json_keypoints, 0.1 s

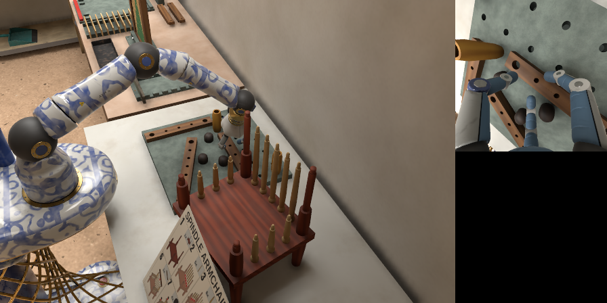R 638 133 72, -1 40 -92, 1 -92 -40, 51, tips 0 -34 146, 29 17 147, -29 17 147. Base. Camera 222 -918 1064, 26 68 -68, 93 -37 -1
{"arm": {"points": [639.0, 84.8, 181.6, 637.9, 165.4, 85.8, 638.3, 100.2, 57.4], "thumb": [0.0, -33.6, 146.5], "index": [29.0, 16.5, 147.1], "middle": [-29.0, 16.9, 146.9]}, "base": [0.0, 0.0, 0.000]}

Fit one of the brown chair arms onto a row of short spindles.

{"arm": {"points": [639.6, 83.6, 168.0, 638.5, 164.2, 72.2, 638.9, 99.1, 43.8], "thumb": [0.0, -33.7, 146.5], "index": [29.1, 16.5, 147.0], "middle": [-29.0, 17.1, 146.8]}, "base": [-0.1, -0.1, 0.000]}
